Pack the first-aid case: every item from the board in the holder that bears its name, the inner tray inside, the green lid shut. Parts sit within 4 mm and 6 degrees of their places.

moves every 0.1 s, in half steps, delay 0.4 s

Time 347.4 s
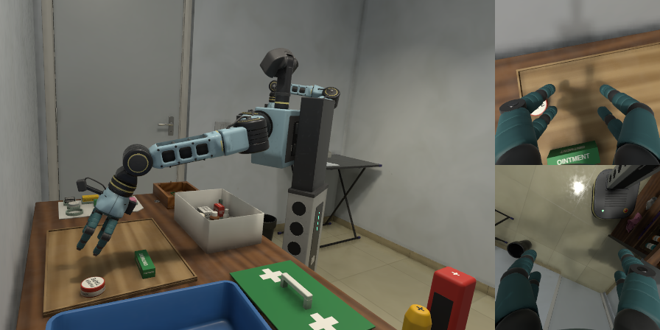C511 R536527695500600500452500413112t519434631i519566631m481566631r481434631e607483670 L413587423456589487468498595062t519539631i519461631m481461631r481539631e503521466

L501524494
hold
hold
L500498502
hold
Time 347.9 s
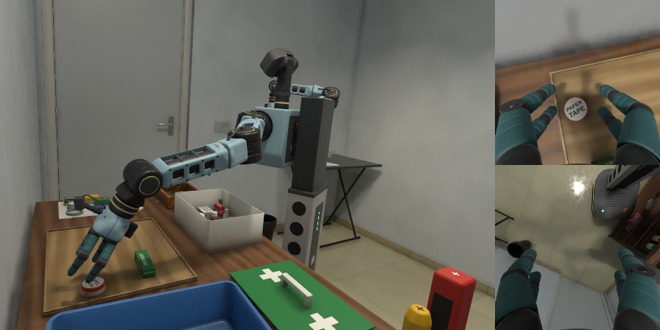C511 R536527695500600500452500412112t519434631i519566631m481566631r481434631e607483670 L418591405451586485470499595062t519539631i519461631m481461631r481539631e499528466

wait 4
L500498502
hold
hold
hold
L502516500
L504534501
L502540500500500498500
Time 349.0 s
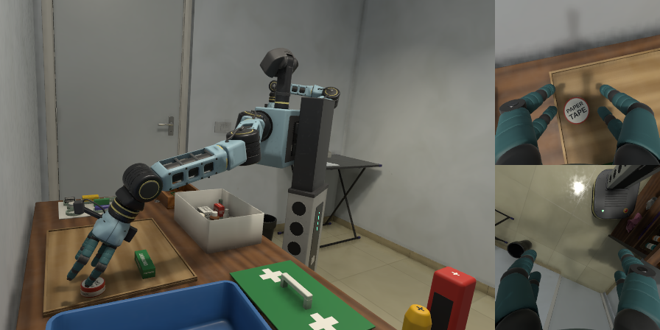C511 R536527695500600500452500413112t519434631i519566631m481566631r481434631e607483670 L418593405451586484469500595062t519539631i519461631m481461631r481539631e498529466

L502534500t500494500i500506500m500506500r500494500
L502520500t500488500i500512500m500512500r500487500
Lt500488500i500512500m500512500
Lt500496500i500504500m500504500r500496500
Lt500496499i500507499m500507499r500493499
Lt500492498i500514497m500516497r500485497
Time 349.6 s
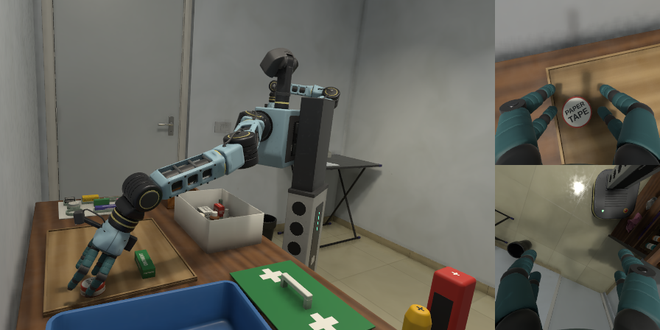C511 R536527695500600500452500413112t519434631i519566631m481566631r481434631e607483670 L418599405451586485470500595060t519538631i519461631m481461631r481539631e496531467

Lt500486496i500523493m500525493r500476493
L500498502t500488496m500525492r500476492
Lt500493498i500512496r500476493
Lt500508504i500487505m500505500r500495501
L500494500
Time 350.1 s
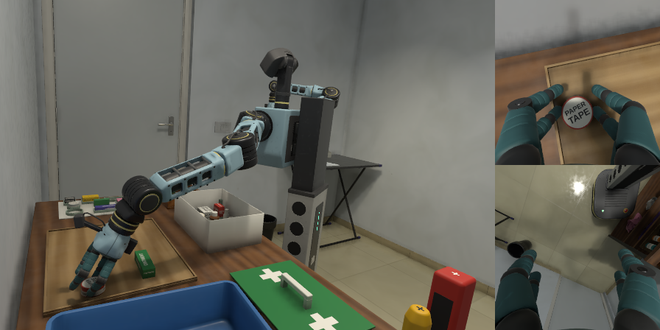C511 R536527695500600500452500413112t519434631i519566631m481566631r481434631e607483670 L419600405451586484469500595035t519526630i519475630m481470631r481530631e496532467

L500474502m500506500r500493500
L496454509m500508500r500491500
L476450542500502500500t500501500m500509499r500490499
L453458579500504500500m500510498r500490498e520470494
L431472611500508500500i500499500m500511498r500489498
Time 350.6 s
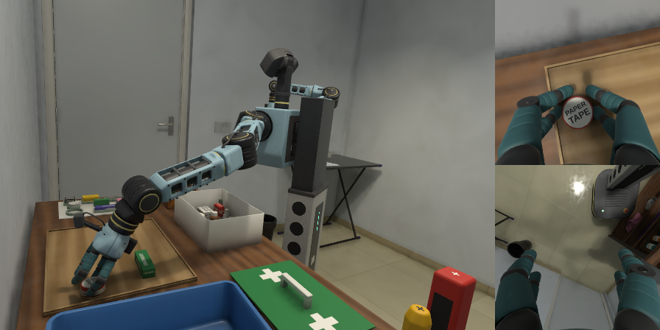C511 R536527695500600500452500413112t519434631i519566631m481566631r481434631e607483670 L419600405451586484469500595022t519521630i519483629m481470631r481530632e496532467

L421480629500510500500m500512498r500488497
L416486639500510500500m500513497
L416488641502510500500m500514497r500487497e469478501
L416492641502512500500m500515497r500486496e454486504
L416494641502512500500m500516496r500485496e445494506
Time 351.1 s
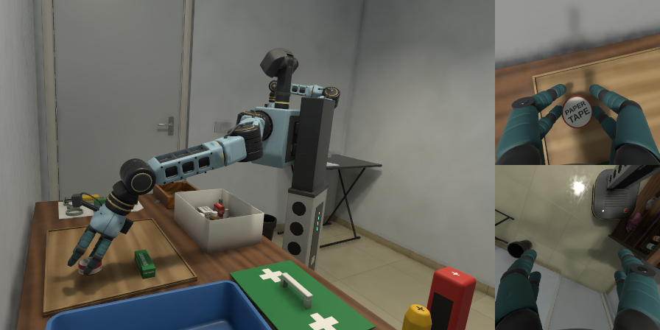C511 R536527695500600500452500413112t519434631i519566631m481566631r481434631e607483670 L412591416451586485471500596032t519524631i519476631m481470632r481529632e500525466

L414496640502514500500m500517496e438492510
L416498641502512500500m500518496r500484496e427500516
L416498641500514500500m500519495r500483495e421502521
L416498641500512502500r500482495
L416500639500512502500m500520494
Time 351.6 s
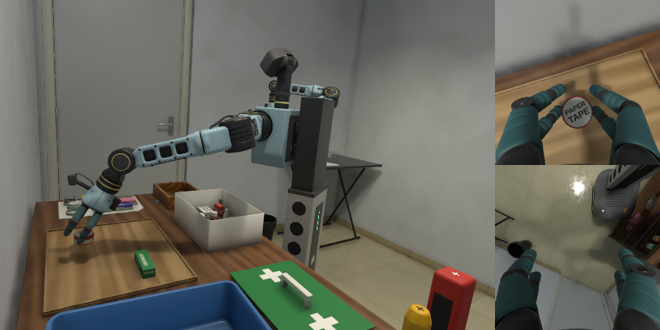C511 R536527695500600500452500413112t519434631i519566631m481566631r481434631e607483670 L393589446451586489479500598033t519524631i519476631m481470632r481529632e492520466

L416502639501512502500m500521494r500481494
L416504639502512500500m500522494r500480494
L419506637500512500500m500522494r500479494
L423506628500510502500m500523493r500478493
L432508616500508502500
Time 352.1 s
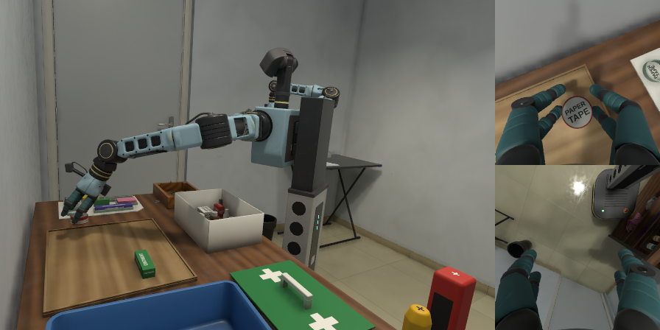C511 R535527695500600500452500412112t519434631i519566631m481566631r481434631e607483670 L374589476450586494488500599033t519524631i519476631m481471632r481529632e475520471

L443510596500506502500m500524492r500477493
L455510580500504502500m500525492r500476493
L466510558m500526491r500476492
L476508542500502502500r500475492e473498537
L486504524m500527491r500474492e484496523
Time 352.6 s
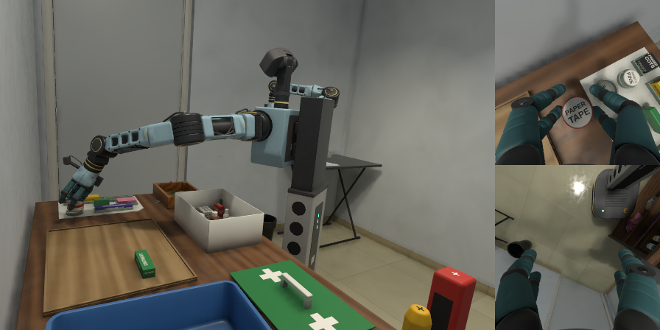C511 R535527696500600500452500412112t519434631i519566631m481566631r481434631e607483670 L356591505450586498496500600033t519524631i519476631m481471632r481529632e454522484

Lm500527490r500473491
Lm500528490
Lm500529490r500472491
Lm500529489r500471490
Lm500530489
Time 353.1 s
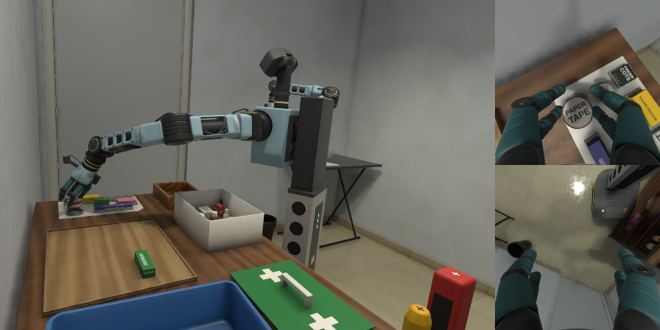C511 R535527696500600500452500413112t519434631i519566631m481566631r481434631e607483670 L348594518449586499498500600033t519524631i519476631m481471632r481529632e446523494

Lr500470490
Lm500531488r500469489
L503498497m500532488r500468489
Lr500468488
Lm500533487r500467488
hold
Lm500534486r500466487
Lr500465487
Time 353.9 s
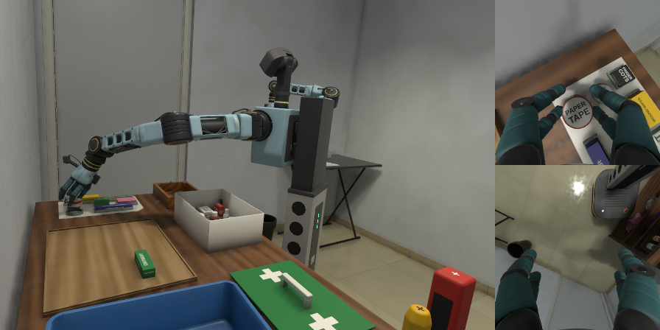C511 R535527696500600500452500413112t519434631i519566631m481566631r481434631e607483670 L348594518449586499498500600033t519524631i519476631m481472632r481529632e446523495

Lm500535485r500465486
L502500500m500536485r500464486
L502504500
L502508499500500498500m500537484r500463485
L502510499r500462485
L502508499m500538483r500462484
L502508500r500461484
L502508500m500539483r500460483
L502508500m500539482
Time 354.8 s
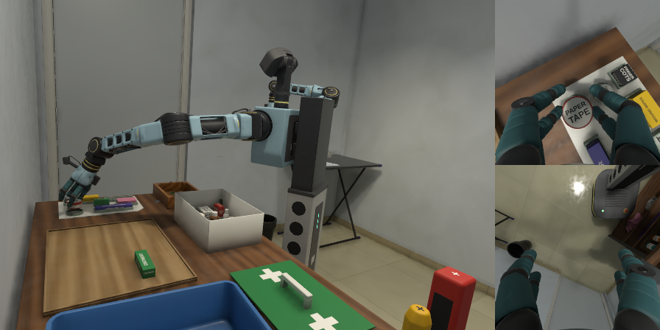C511 R535527696500600500452500413112t519434631i519566631m481566631r481434631e607483670 L348595518449586499498500600033t519524631i519476631m481472632r481529632e445523495

L502508500m500540482r500459482
L502508500
L502510500
L502510500m500541482
L502512500m500541481r500459481
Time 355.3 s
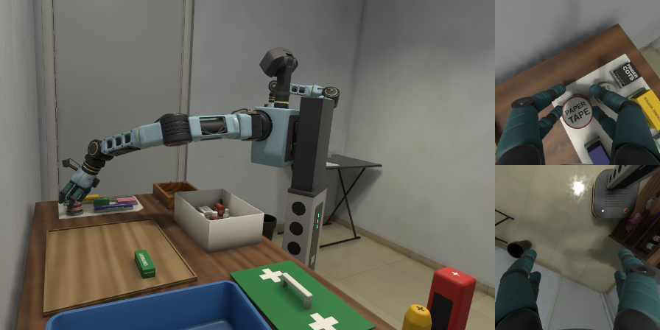C511 R535527696500600500452500413112t519434631i519566631m481566631r481434631e607483670 L348597518450586499498500600033t519524631i519476631m481472632r481528632e445524496

L502512500
L502510499
L502506499
hold
L502502499
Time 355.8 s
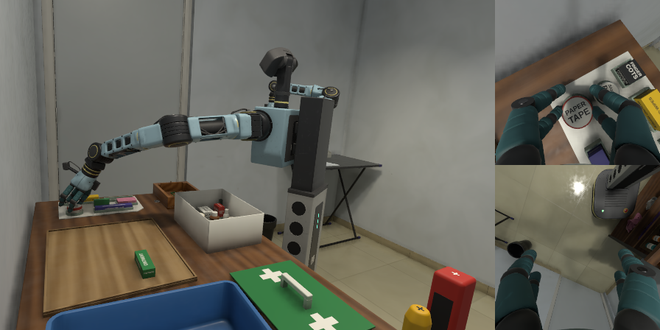C511 R535527696500600500452500413112t519434631i519566631m481566631r481434631e607483670 L348600518450586499498500600033t519524631i519476631m481472632r481528632e445525497

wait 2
Lt500511500i500489500m500531487r500469487
Lm500530487r500470487
Li500490500m500529488r500471488
Lm500527489r500472489
Lm500526490r500473490
Lt500501500m500525490r500474490
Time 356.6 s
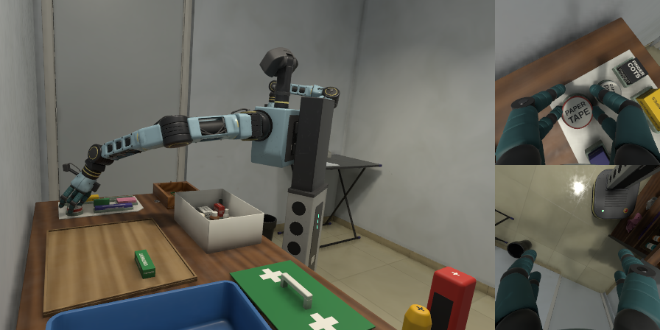C511 R536527696500600500452500413112t519434631i519566631m481566631r481434631e607483670 L348601518450586499498500600036t519526631i519474631m481472632r481528632e444526497

Lm500524491r500476491
Lm500523492r500477492
Lm500522493r500478492
Lm500520493r500479493
Lm500519494r500480494
Lm500518495r500481495
Lm500517495r500483495
Lm500516496r500484496
Lm500514497r500485496
Lm500513497r500486497
Lm500512497r500488497
Lm500511498r500489498
Lm500510498r500490498
Lm500509499r500491499
Lm500507499r500492499
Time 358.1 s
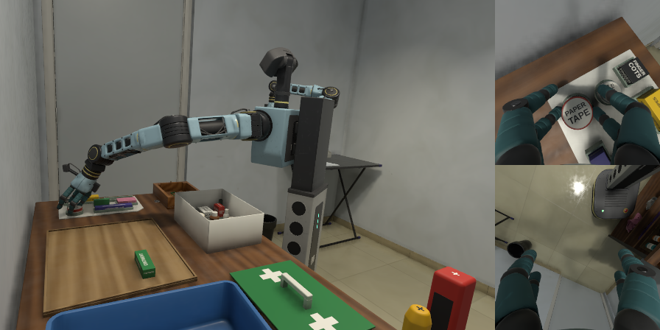C511 R535527696500600500452500413112t519434631i519566631m481566631r481434631e607483670 L348601518450586499498500600056t519537631i519464631m481470631r481530630e444526497

Lm500506499r500494499
Lt500502500i500498500m500504500r500497500
Lm500502500r500498500
Lm500501500r500499500
Lm500499500r500501500
Lm500498500r500502500
Lm500497500r500503500
Lm500496501r500504501
Lm500496501r500505501
Lm500496501r500505501
Lm500497500
Lr500502500
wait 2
L502474500
L505450497t500495500i500505500m500505500r500495500
L523434481505492497500
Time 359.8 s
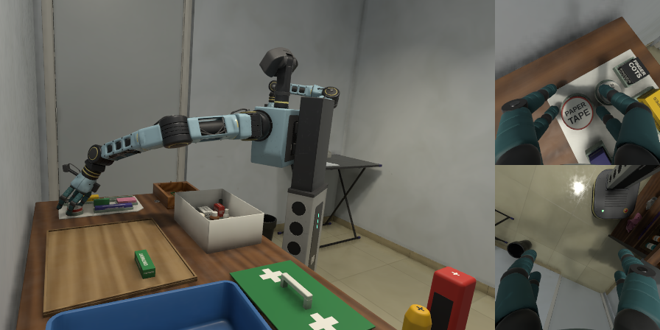C511 R535527696500600500452500413112t519434631i519566631m481566631r481434631e607483670 L348601518450586499498500600058t519538631i519463631m481463631r481537632e444526497

L547436458512482494500t500495500i500505500
L576450429519466490500t500498500
L599468410526454486500t500493499i500511498m500511498r500489498
L612482397531442483500t500496499i500505499m500506499r500494499
L617490394531434481500t500491498i500513497m500514497r500486497
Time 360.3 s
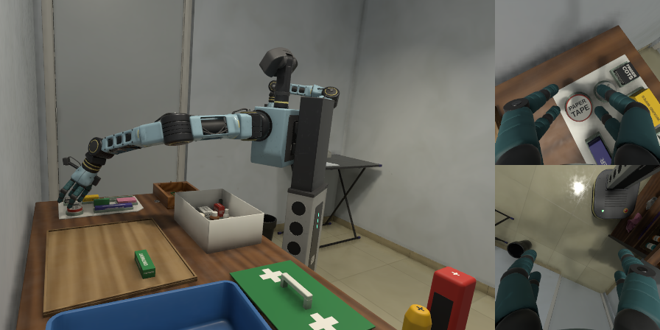C511 R535527696500600500452500413112t519434631i519566631m481566631r481434631e607483670 L350593516450587499496499600051t519534631i519466631m481466631r481534632e446523494

L620496392532426479500t500502501i500496501m500497501r500503501
L619498394532422479500t500503501i500495501m500495501r500505501e595500452
L617500396530420476500e589504461
L614502397528418476500e590506467
L614502399526416477500e584502474
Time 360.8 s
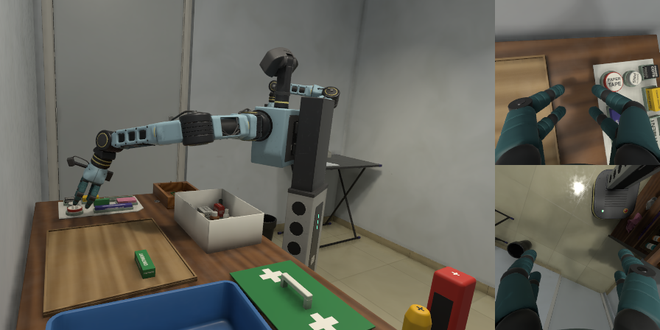C511 R535527695500600500452500413112t519434631i519566631m481566631r481434631e607482670 L372588496460592499457482589033t519526630i519476630m481477630r481524630e464520477

L614504397522416476500e574498480
L615506395518416475500e573498486
L617508396516416477500e568498489
L617510396513416478500e565494493
L617512396509420478500e558494497
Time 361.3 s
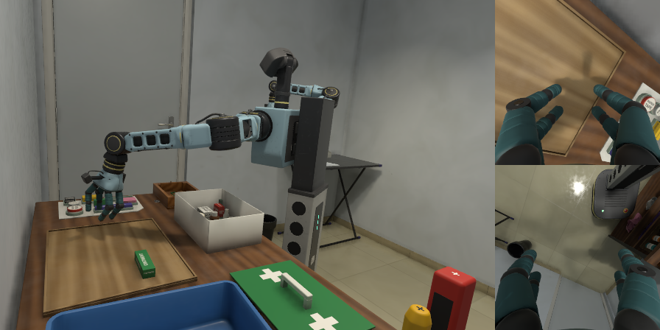C511 R535527695500600500452500412112t519434631i519566631m481566631r481434631e607483670 L397588473475597500413477543044t519530631i519470631m481470631r481530631e484521468

L609512400506430481500e548492497
L599514410504440482500e539496501
L586514423503452486500e531498501
L572514437501462488500e522500501
L554514451500474492500
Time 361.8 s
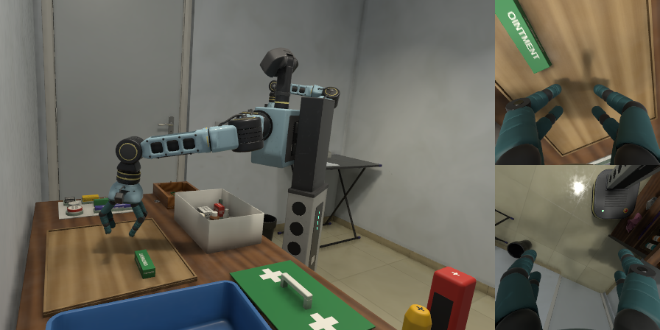C511 R536527695500600500452500413112t519434631i519566631m481566631r481434631e607483670 L422590451491600500402491483044t519530631i519470631m481470631r481530631e499520466

L539512466499482494500
L523508481
hold
L504500499498498500500
hold
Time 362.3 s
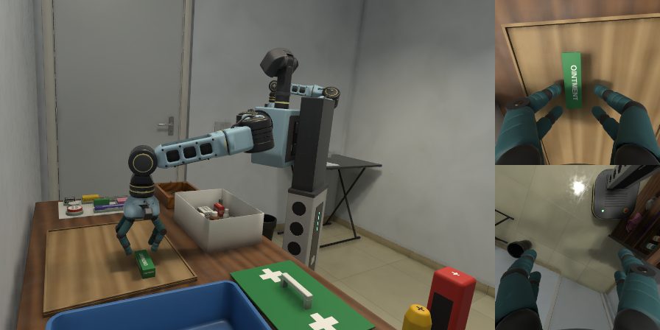C511 R536527695500600500452500413112t519434631i519566631m481566631r481434631e607483670 L438593436499600501412500453044t519530631i519470631m481470631r481530631e506520466

L500498500
hold
L500508500
L501524502
L503536503
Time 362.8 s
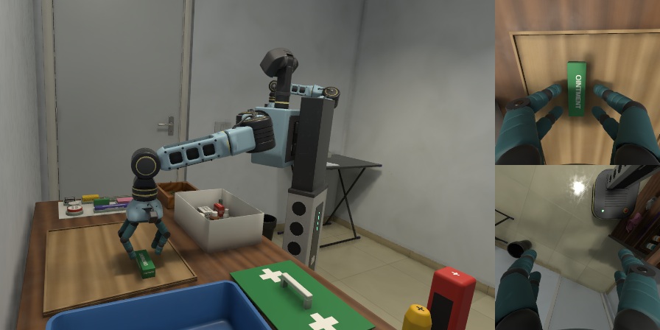C511 R536527695500600500452500412112t519434631i519566631m481566631r481434631e607483670 L441594434500600500413500450044t519530631i519470631m481470631r481530631e507519466

L504536501
L502526500t500495500i500505500m500505500r500495500
hold
Lt500495500m500505500r500495500
Lt500495500i500505500m500505500r500495500
Lt500495500i500505500m500505500r500494500
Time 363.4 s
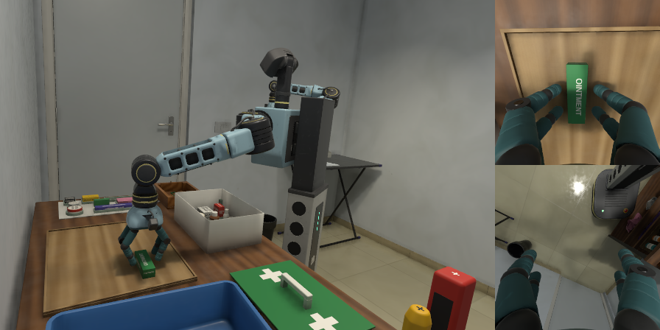C511 R536527695500600500452500413112t519434631i519566631m481566631r481434631e607483670 L441599434500600500413500450044t519530631i519470631m481470631r481530631e506520466

Lt500495500i500505500m500505500
Lt500495500i500505500m500505500r500495500
Lt500499500i500501500m500501500r500498500
Lt500494498i500510497m500510497r500489497
Lt500488495i500519493m500519492r500481492
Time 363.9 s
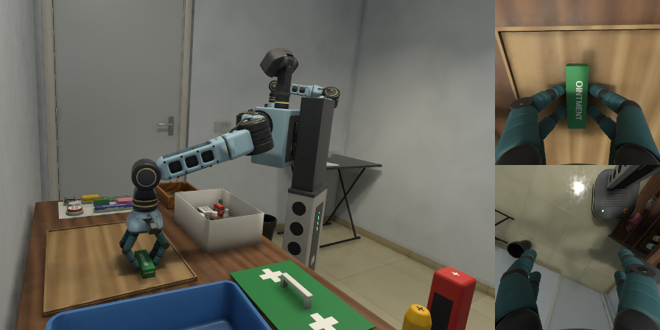C511 R536527695500600500452500413112t519434631i519566631m481566631r481434631e607483670 L441601434500600500413500450030t519523631i519476631m481476631r481524631e506521466

Lt500484493i500525490m500525489r500475489
hold
L500486502t500486495r500477490
L499462504i500524490
L488450526500506500500e510488500
L469454565500516500500e506492499
L447464605500526500500
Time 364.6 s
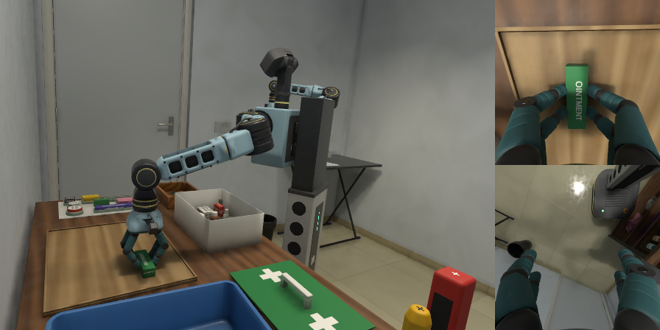C511 R536527695500600500452500413112t519434631i519566631m481566631r481434631e607483670 L441601434500600500413500450023t519519630i519479631m481479631r481519631e506521466

L433474630500536500500
L428480643500542500500
L425484647502548500500e445502499
L424488649502552500500e432508503
L424488649502554500500e418510508
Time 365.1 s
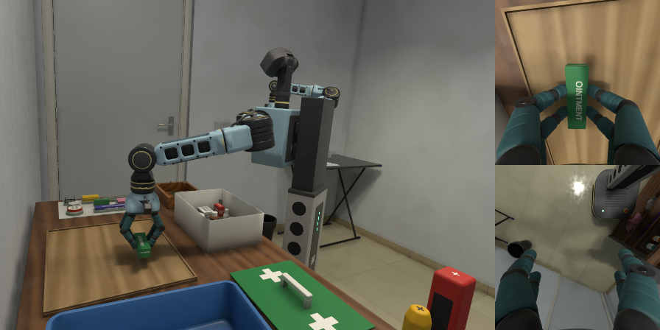C511 R536527695500600500452500413112t519434631i519566631m481566631r481434631e607483670 L435592446500600499409500459023t519519630i519479631m481479631r481519631e506519466

L424490649502556500500e407506513
L424490649502558500500e398506522
L424492649502560500500e392508530
L424494649500560500500
L425494647500560500500
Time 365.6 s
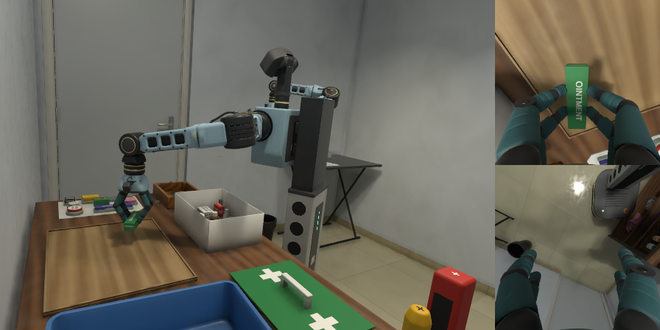C511 R536527695500600500452500412112t519434631i519566631m481566631r481434631e607483670 L418589477500600499400500495023t519519630i519479631m481479631r481519631e494518466

L425496647502558500500
L427496647502558500500
L427498647501556502500
L427500647501554502500
L425502647501550502500e406504614
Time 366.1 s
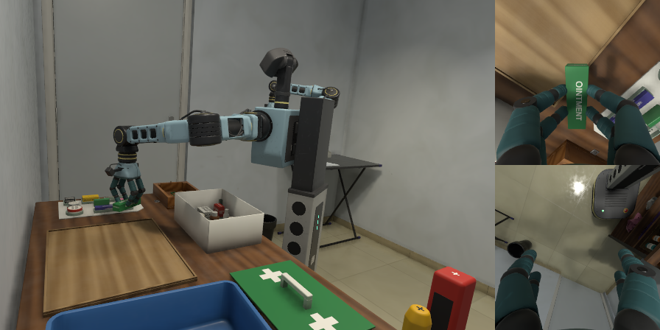C511 R535527695500600500452500412112t519434631i519566631m481566631r481434631e607483670 L401588509501600499408501539023t519519630i519479631m481479631r481519631e470520473

L429506639501546502500
L433506628501540502500
L443510612501532502500
L454514594501524504500
L466520566499516504500
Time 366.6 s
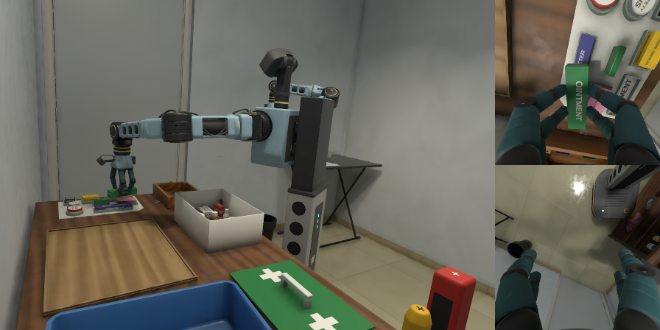C511 R535527696500600500452500413112t519434631i519566631m481566631r481434631e607483670 L385589542501600500432501573023t519519630i519479631m481479631r481519631e446522493

L482528535
L491528510
hold
hold
hold
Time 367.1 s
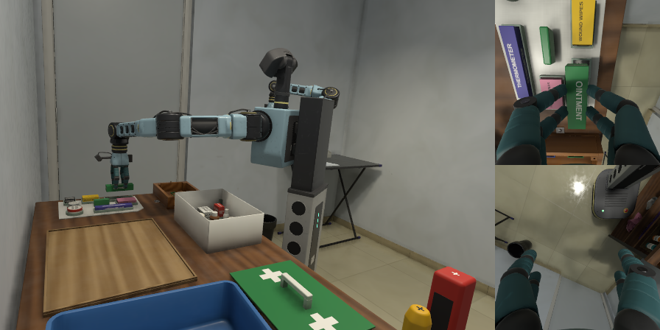C511 R535527696500600500452500413112t519434631i519566631m481566631r481434631e607483670 L374592563501600500448501586023t519519630i519479631m481479631r481519631e435524518

hold
L502500499
L502504499
L502508499
L502510499
L502512499
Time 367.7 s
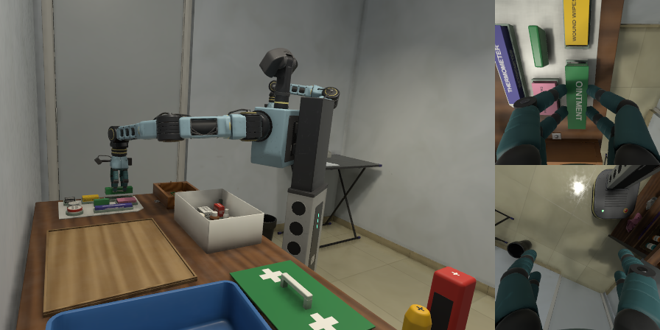C511 R535527696500600500452500413112t519434631i519566631m481566631r481434631e607483670 L373595564500600499449501586023t519519630i519479631m481479631r481519631e435526521

L502512499499500498500
L502512499
L502510500
L502508500
L500508498
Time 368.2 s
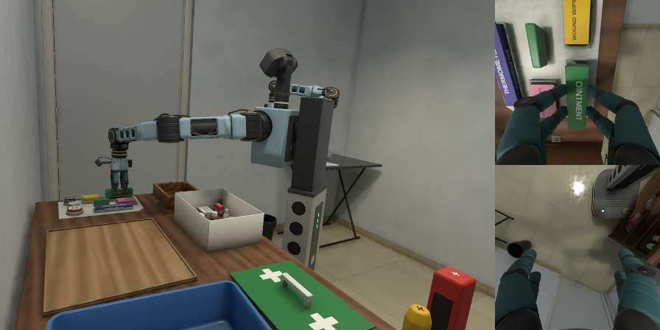C511 R535527696500600500452500413112t519434631i519566631m481566631r481434631e607483670 L373597564500600499448501586023t519519630i519479631m481479631r481519631e435526521

L500508498
L502510499
L502512500
L502512499
L502512499
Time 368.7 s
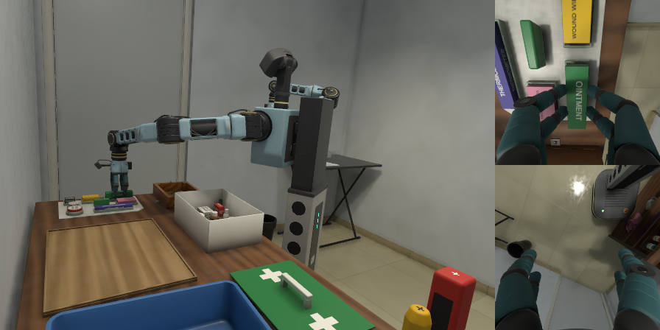C511 R535527696500600500452500412112t519434631i519566631m481566631r481434631e607483670 L373599564501600499448502586023t519519630i519479631m481479631r481519631e434527522

L502508499
L502506500
hold
hold
hold
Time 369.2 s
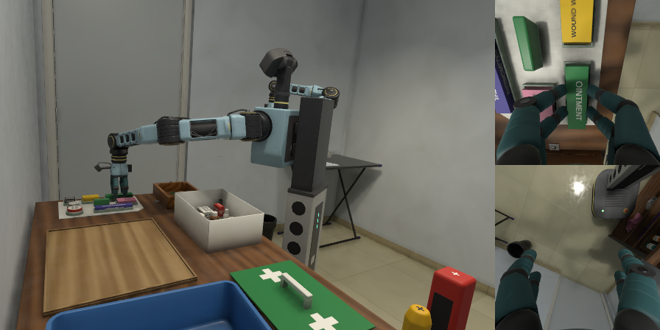C511 R535527696500600500452500413112t519434631i519566631m481566631r481434631e607483670 L373602564501600499449502586023t519519630i519479631m481479631r481519631e434529523

L500500498
hold
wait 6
Lt500491497i500518493m500518493r500484494
Lt500497500i500505499m500505499r500495499
Lt500501500i500499500m500499500r500501500
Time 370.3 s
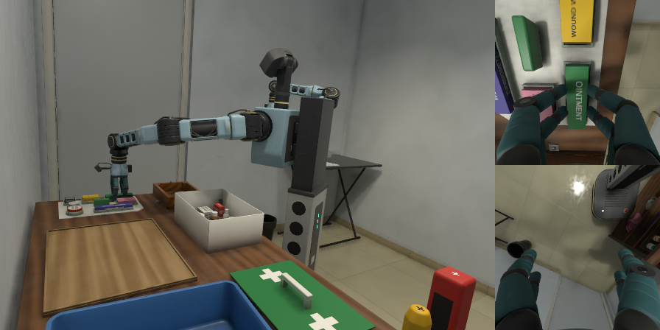C511 R536527696500600500452500413112t519434631i519566631m481566631r481434631e607483670 L373602564501600499448502586025t519520631i519478631m481479631r481520631e434529523

Lt500503500i500496500m500497500r500503500
Lm500497500
hold
Li500500499r500501500
Lt500502500i500501500r500502500
L502494499i500500501r500502500
L502480499i500499501r500502500
L500460498t500496500i500504500m500505500r500496500
L497438487500500502500t500498500i500504499m500504499r500496499
L492426472499500506500t500493499i500512497m500512497r500487497
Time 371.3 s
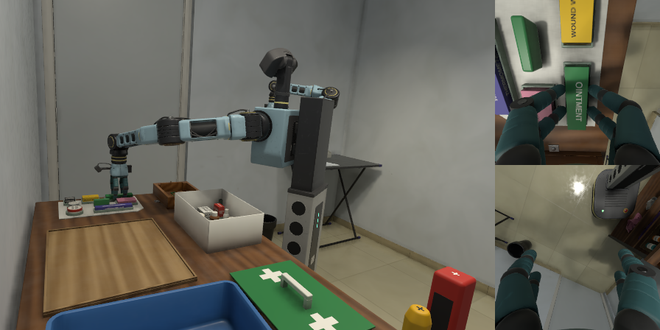C511 R535527696500600500452500413112t519434631i519566631m481566631r481434631e607483670 L373602564501600499448502586031t519523630i519476630m481475631r481523631e434529523

L481438440496500509500t500498500i500505499m500504499r500496499
L471464413495500513500t500493498i500512497m500512497r500489497
L468494406493500513500t500498500i500502500m500502500r500498500
L470512415495498511500t500502501i500496502m500496502r500504502
L479522440496498509500
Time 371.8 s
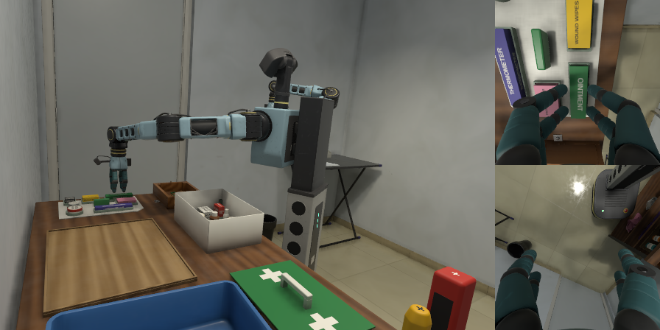C511 R535527696500600500452500413112t519434631i519566631m481566631r481434631e607483670 L372593562500600498448501586025t519521630i519480630m481480630r481520630e435525520

L487524458r500506502
L494518480497500503500
hold
hold
L502498499
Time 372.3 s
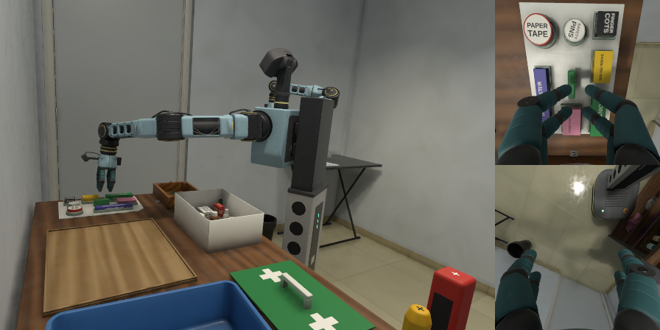C511 R535527696500600500452500413112t519434631i519566631m481566631r481434631e607483670 L366591545491599495448500585020t519519631i519483630m481483630r481517630e437524511

hold
hold
L502508499
L503522497500502500500
L503536497500504502500
L503540497
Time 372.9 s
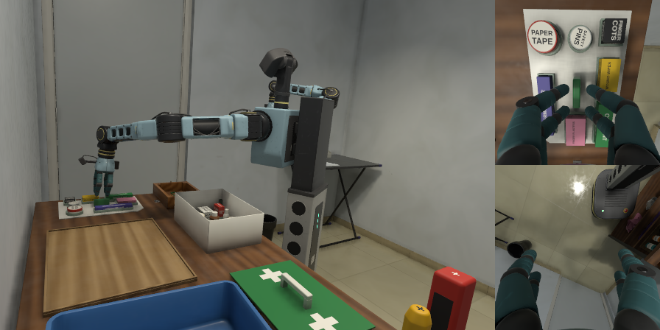C511 R535527696500600500452500412112t519434631i519566631m481566631r481434631e607483670 L365593542490599494448500585023t519520631i519481631m481481631r481519631e437525511

L502536499
L502528499t500499500i500502500m500501500r500499500
L502518499t500496500i500505500m500505500r500495500
L502508499
Lt500496500i500505500m500505500r500495500
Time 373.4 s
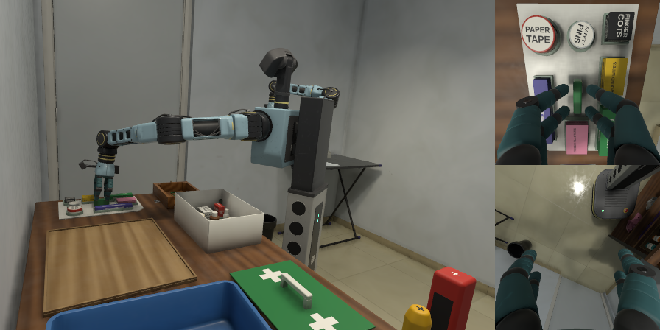C511 R535527696500600500452500413112t519434631i519566631m481566631r481434631e607483670 L365599542489599494449500586023t519520631i519481631m481481631r481519631e437527511

Lt500496500i500505500m500505500r500495500
Lt500496500i500505500m500505500r500498500
Lt500496500i500503500m500505500r500500499
Lt500496498i500508497m500507497r500492497
Lt500488494i500520490m500519490r500479490
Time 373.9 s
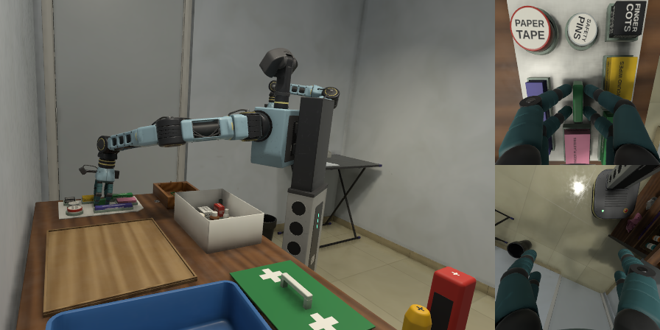C511 R535527696500600500452500413112t519434631i519566631m481566631r481434631e607483670 L365603542489599494449500586015t519516631i519485631m481485631r481515631e437528512

Lt500481490i500530482m500529482r500468483
Lt500480489i500531480m500530481r500467481
L502482500r500468481
L502458500t500481490
L505422503500512498500m500530481
L514392511501528496500
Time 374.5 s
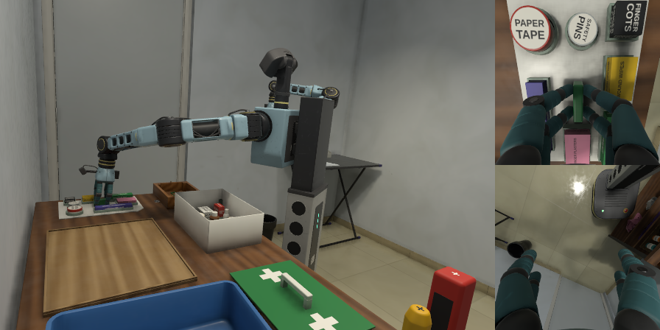C511 R535527696500600500452500413112t519434631i519566631m481566631r481434631e607483670 L365603542489599494449500586008t519513630i519489631m481489631r481513631e437528512

L531374528499548496500
L550368551499566494500
L568378571499578494500
L579396584500586492500e506462491
L587416592499588494500
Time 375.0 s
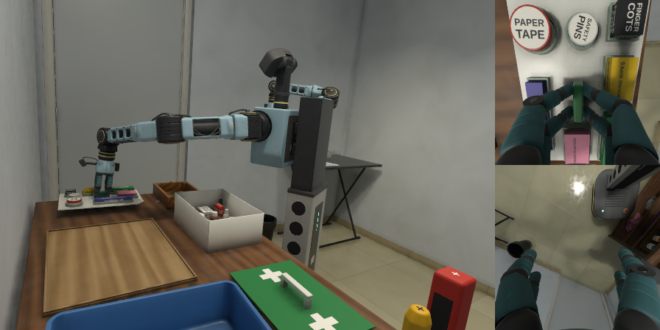C511 R535527696500600500452500413112t519434631i519566631m481566631r481434631e607483670 L365593542490599494455500589007t519512630i519489631m481489631r481513631e438524509

L593434595501590494500
L594448598501590494500
L594458598503592495500
L594466600503592497500
L595474602505592497500
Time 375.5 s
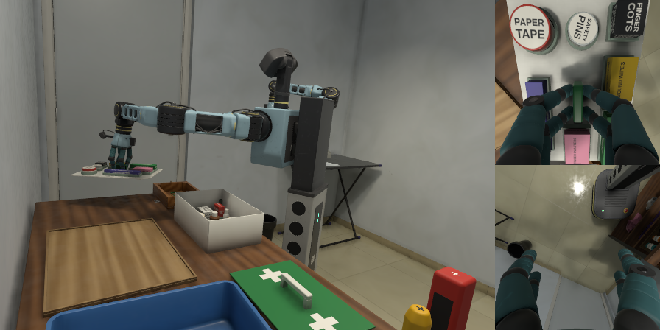C511 R535527696500600500452500413112t519434631i519566631m481566631r481434631e607483670 L379569557491600499509502600007t519512630i519489631m481489631r481513631e440516505

L601482606504590499500
L604488608504590499500e484490550
L604498608506586501500
L603506606506582501500
L592516597506570501500
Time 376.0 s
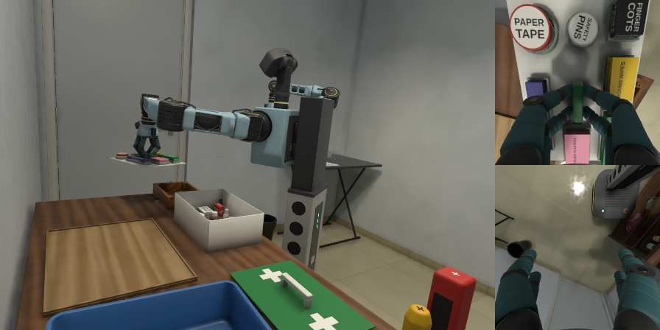C511 R535527696500600500452500412112t519434631i519566631m481566631r481434631e607483670 L399561578495600505570500571007t519512630i519489631m481489631r481513631e438514509

L581524585506558501500
L563532564506544501500
L545536543504532501500
L528530523504522499500
L514518509
